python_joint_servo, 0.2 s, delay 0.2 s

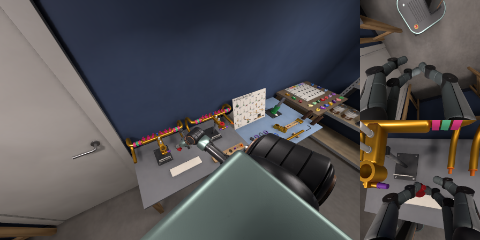R joints -13 23 112 24 -70 102, 450 -306 987, 44 9 -89, -4 -99 -12, 13, tips 0 -6 144, 12 34 147, -12 15 149. L joints -42 14 128 12 -87 -27, 193 268 943, -2 -2 -100, -81 58 0, 8, tips 0 6 144, 12 -33 146, -12 -5 145. Torso joints 932. Base. Head -38 47. Camera 114 -49 1693, 54 -42 -73, -61 -79 0
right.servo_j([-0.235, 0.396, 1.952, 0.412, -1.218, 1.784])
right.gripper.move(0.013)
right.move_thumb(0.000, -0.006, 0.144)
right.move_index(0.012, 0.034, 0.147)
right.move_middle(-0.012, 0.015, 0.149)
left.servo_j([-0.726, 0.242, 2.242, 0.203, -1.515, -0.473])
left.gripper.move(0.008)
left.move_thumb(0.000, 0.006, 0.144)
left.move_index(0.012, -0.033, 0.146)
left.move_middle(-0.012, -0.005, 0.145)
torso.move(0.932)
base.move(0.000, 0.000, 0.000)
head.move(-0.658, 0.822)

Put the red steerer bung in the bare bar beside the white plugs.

right.servo_j([-0.341, 0.339, 2.133, 0.395, -0.999, 1.121])
right.gripper.move(0.000)
right.move_thumb(0.000, 0.000, 0.142)
right.move_middle(-0.012, 0.006, 0.146)
left.gripper.move(0.007)
left.move_thumb(0.000, 0.005, 0.144)
left.move_middle(-0.012, -0.004, 0.145)
